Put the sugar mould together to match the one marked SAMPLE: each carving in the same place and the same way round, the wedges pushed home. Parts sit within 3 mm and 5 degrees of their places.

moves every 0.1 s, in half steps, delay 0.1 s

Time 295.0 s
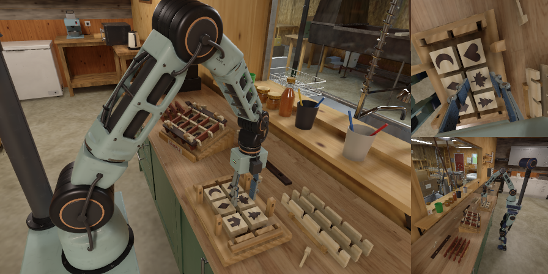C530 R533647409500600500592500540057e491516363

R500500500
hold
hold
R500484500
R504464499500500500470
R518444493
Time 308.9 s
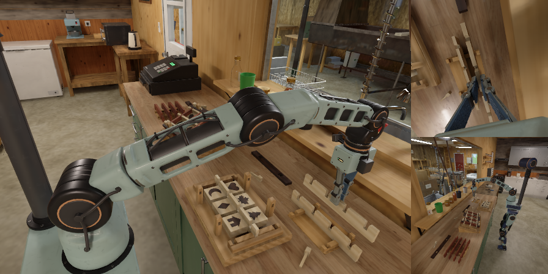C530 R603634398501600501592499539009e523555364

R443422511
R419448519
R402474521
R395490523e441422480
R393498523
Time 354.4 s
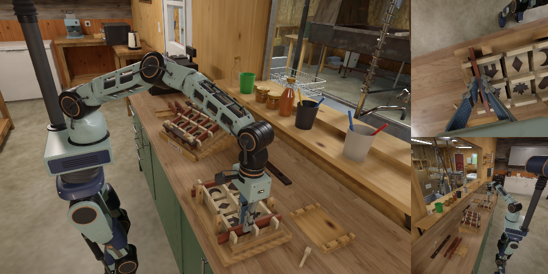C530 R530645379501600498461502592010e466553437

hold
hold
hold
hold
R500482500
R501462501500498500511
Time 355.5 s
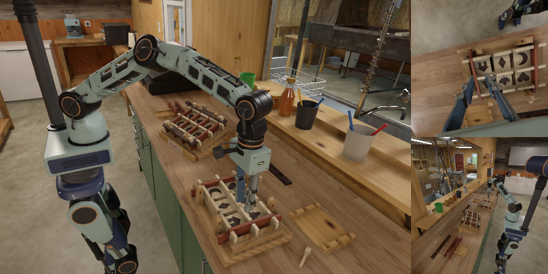C530 R527626386502600498455502589032e461542442

R464462608501482501500
R462482615501482501500
R462492615500482503500
R461496616500482503500
R461498616501480501500
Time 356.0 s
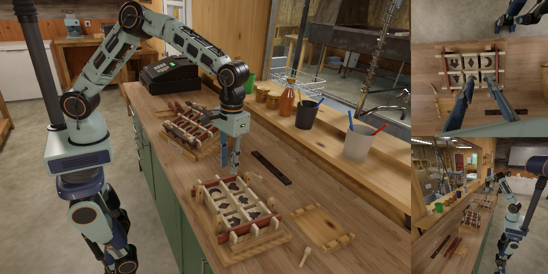C530 R518618416502600499440502580032e448522461

R461500616501478501500
R461500616501478501500e445464530
R462500615501478501500
R462500612501476501500
R461500616503476503500
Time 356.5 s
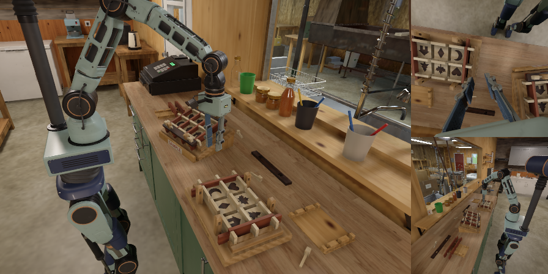C530 R506618452503600499423502564032e428509474

R462500615500476503500
R462500617500476503500
R461500616501476501500
R462500615501474501500
R462500615501474501500
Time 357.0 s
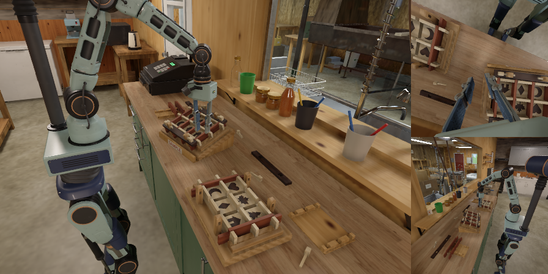C530 R496618480502600499411502546032e419505479

R461500616501474501500
R462500615501474501500
R461500613501474501500
R462500615501476501500
R462500615501476501500
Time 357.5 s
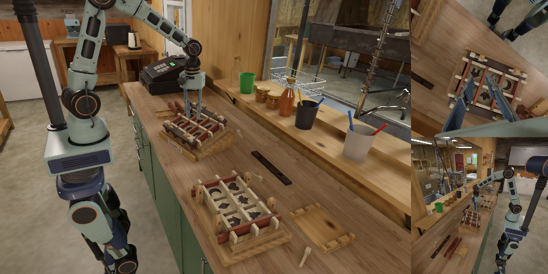C530 R486618512501600500403501523032e414504485

R462500615501476501500
R462500615501476501500
R461500616501476501500
R461502613503476500500
R462500615503478500500
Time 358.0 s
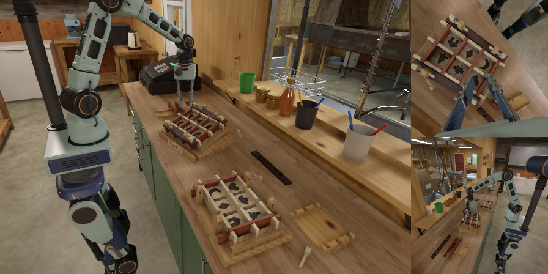C530 R475618544500600500400500500032e413507495

R464500613501478501500
R462502615501478501500
R461502613503480500500
R461502613501482499500
R461510616500482500500
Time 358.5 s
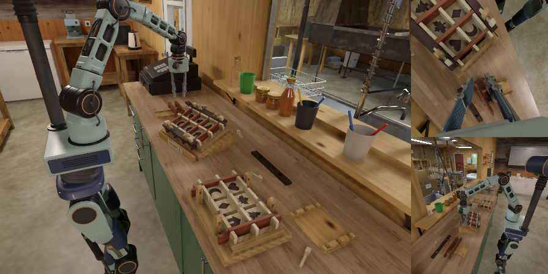C530 R463618579500600500402500478032e415517513

R464522613501484501500
R465540606503484500500
R471558592503486500500
R478576565503488500500
R489582537503490500500
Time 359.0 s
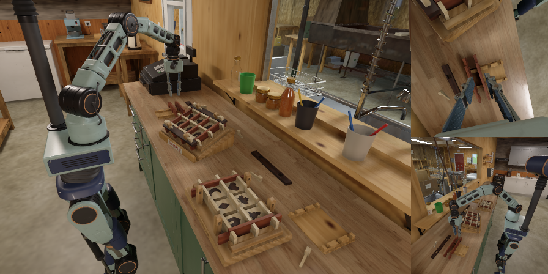C530 R455628604499600500406499466032e416531529

R496564516
R499540504
R500520500
hold
R501500499
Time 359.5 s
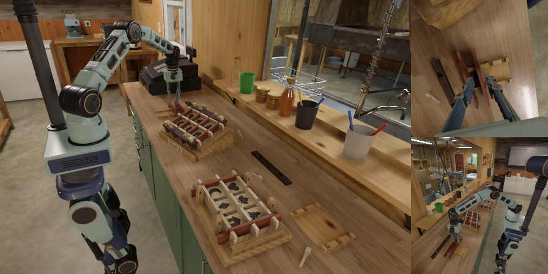C530 R454641608499600501407500462032e417539534

hold
hold
hold
R500512500
R499524499500498500500
R499538499
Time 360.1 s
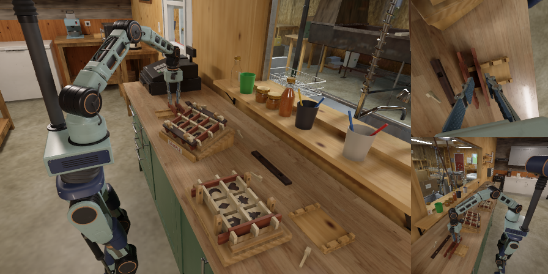C530 R454641607499600501407500463032e417539534

R500542500
R501536501
R501522501
R500510500
hold
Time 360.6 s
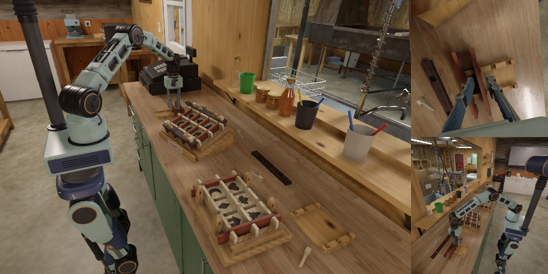C530 R454651607499600501408499462032e418543537

R500500500
R500500500500500500468
hold
hold
hold
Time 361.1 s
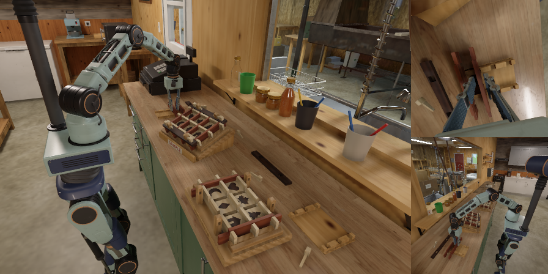C530 R454651607499600501408500462020e418543537

hold
hold
hold
hold
R500482500
R501460499
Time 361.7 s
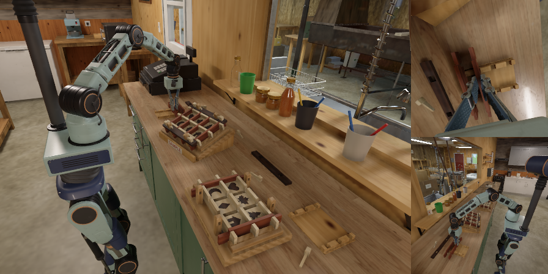C530 R454651607499600501408499462009e418543537

R501428496
R503406489
R508390477500498500500
R515392462497494500500
R522402441497488500500e504442442
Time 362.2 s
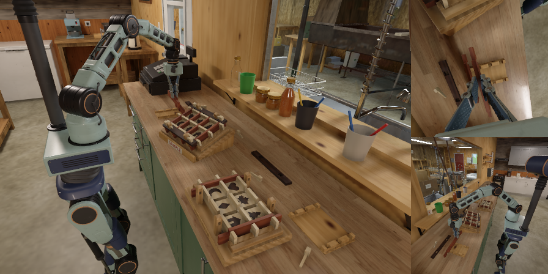C530 R455627604500600501408500461009e416533530

R529418422499482501500
R537440404499480501500
R541462394499478501500
R542482390499476501500
R544494385499476501500
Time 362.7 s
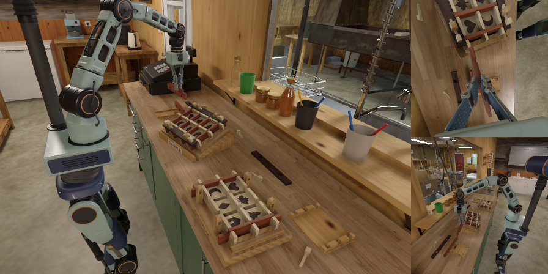C530 R464610579500600501417501444009e416517511

R545500387499474499500
R544500388499472499500
R542500387497470500500
R544500385497470500500
R544500388499470501500
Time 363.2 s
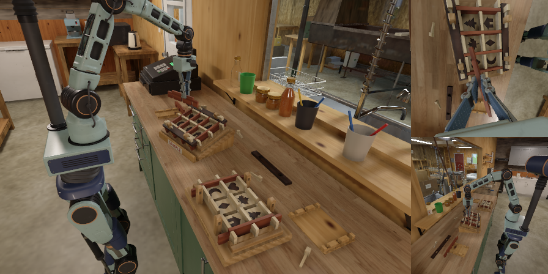C530 R476610548500600501435501424009e416508494

R544498388499468501500
R542500387500468500500
R542500387499468499500
R542500387497468500500
R544498391497468500500
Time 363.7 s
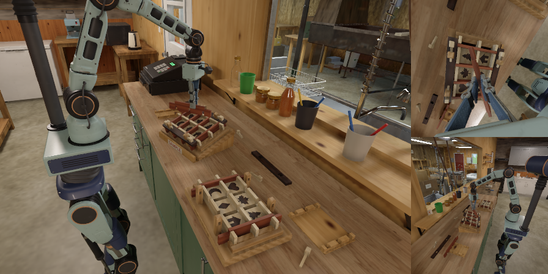C530 R488610516500600501460501408009e416504482

R544500388500466500500
R542500387500468500500
R544500385499468499500
R544500388499468499500
R544500388499470499500
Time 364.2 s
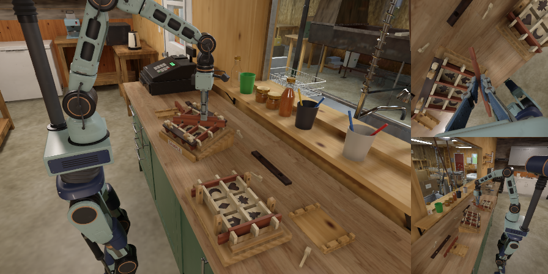C530 R500610485500600501490501401009e420505474

R544500385497470500500
R544500388497472500500
R544500388500472500500
R544500385500474500500
R544502388499476499500
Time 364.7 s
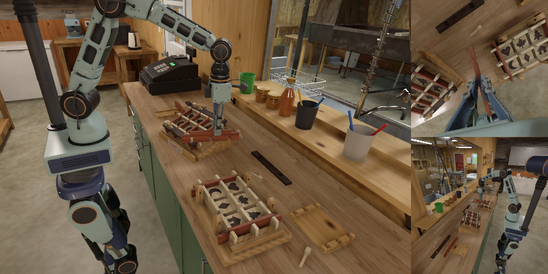C530 R512610454499600501518501402009e430509465

R542508387499476499500
R544516388499478499500
R542534392499482499500
R537552404499484499500
R525570432499490499500
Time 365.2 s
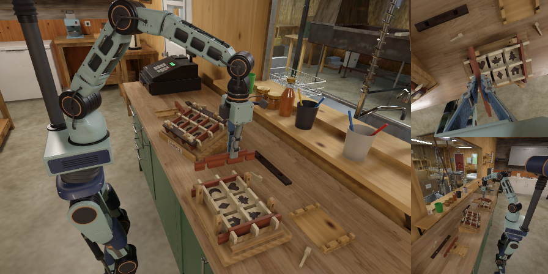C530 R523616423499600501537501407009e443519453

R515578462
R508564486
R503540497
R499518501
hold
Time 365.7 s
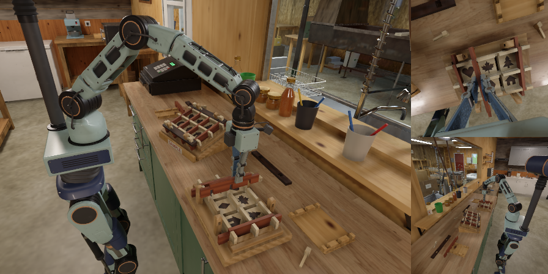C530 R526631415500600501540501408009e452528446

hold
hold
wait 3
R500514500
R500526500503500500500
R500532500
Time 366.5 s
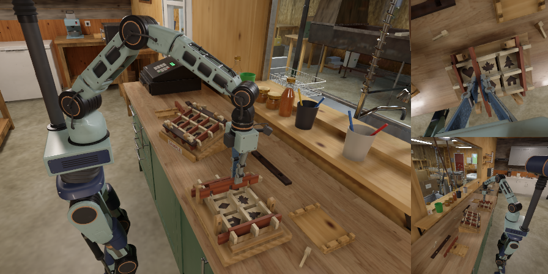C530 R526633416500600500540500408009e452528446

R500530500
R500526500
R499520501
R500510500
hold
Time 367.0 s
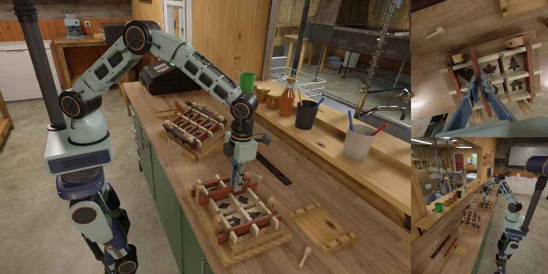C530 R526640415500600502540502408009e454531445

R501502501
R501500501
R501502501
R501510501
R501520501
R503522500
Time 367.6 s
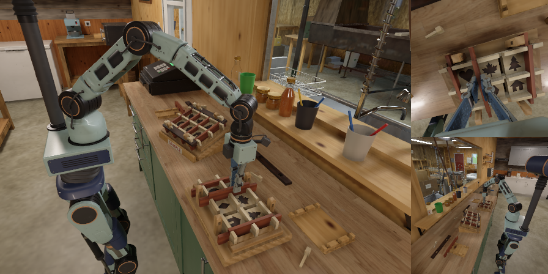C530 R526642415500600501540501408009e455531445

R503516500
R503508500
hold
R501502501
hold
R501502501500500500512
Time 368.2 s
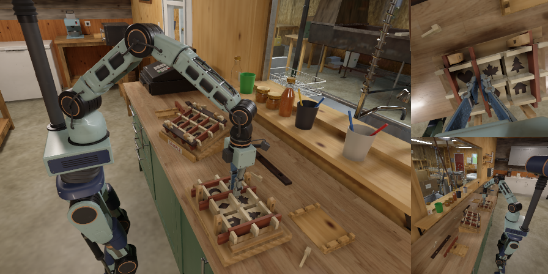C530 R526645415500600502540501408009e455533444

hold
hold
hold
hold
hold
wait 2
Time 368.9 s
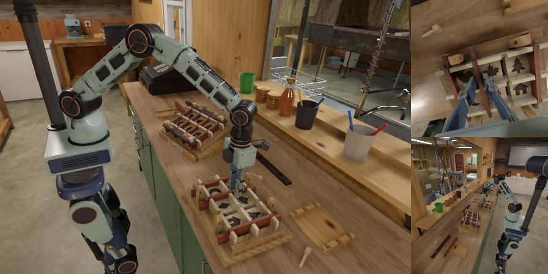C530 R526645416500600502540501408021e456533444

hold
R500484500
R500462500500500500511
R499434504500504500500
R496414513500508500500
R489404534500512500500
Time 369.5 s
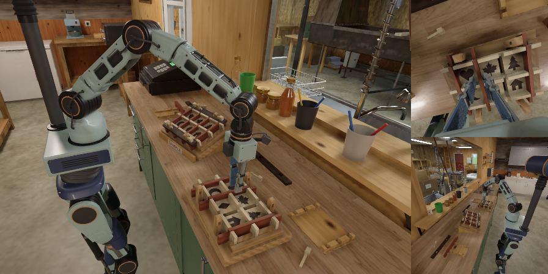C530 R526637416500600502538501408028e453529446

R482404558501516501500
R475422582500518503500
R468446598500520503500
R465468609500520500500
R465484612500520500500
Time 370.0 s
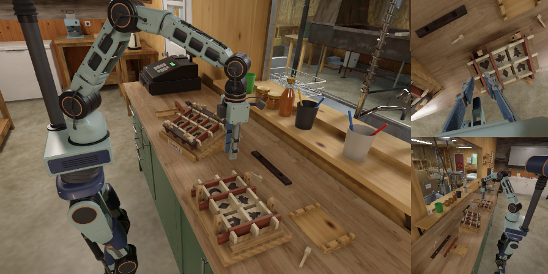C530 R521615434500600501524501403032e441516456

R464494616501522501500
R464500616501524501500
R462500615501526501500
R462500615501526501500
R462500615501526501500
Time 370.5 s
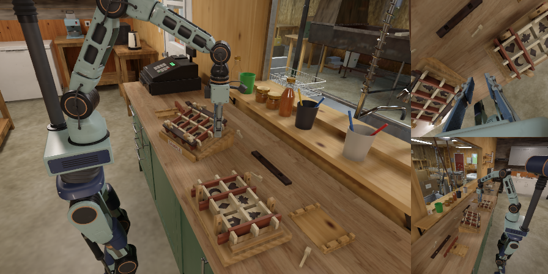C530 R511613465501600501502501400032e429509469

R465500615501528501500
R465500615501528501500
R464500616501528501500
R461500616500530500500
R464500613500530500500
